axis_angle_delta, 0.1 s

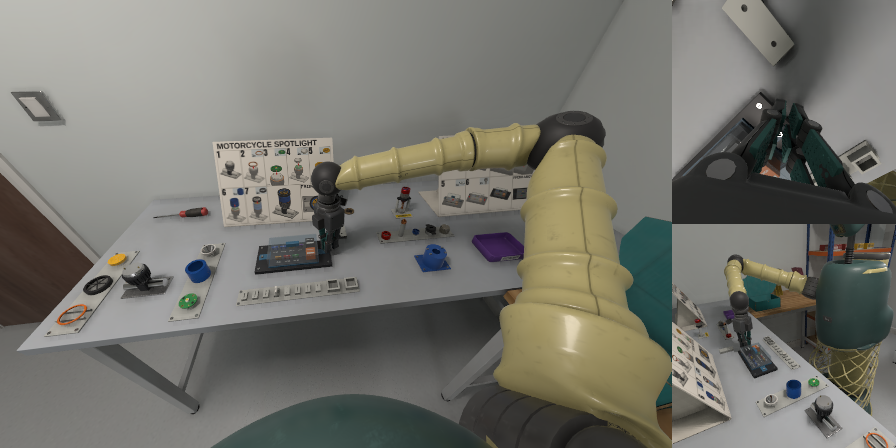R 622 -188 34, 1 0 -100, -95 -31 -1, 8. Base. Head -20 39. Camera 130 -30 534, 73 -27 -63, -34 -94 0

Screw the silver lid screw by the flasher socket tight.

position: -0.8 -0.1 0.0; rotation: 0.01 0.02 -1.00 24.5; gripper: 0.0
base: 0.0 0.0 0.0
